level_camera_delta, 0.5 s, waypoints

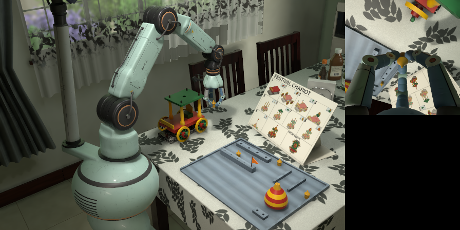R 145 764 1532, -1 100 -3, 78 2 62, 14, tips 0 -14 147, 12 7 147, -14 8 146. Base. Camera 961, -3 47 88, 100 6 0

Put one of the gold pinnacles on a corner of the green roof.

R397443644499498501487t500504498i493496497m506496497
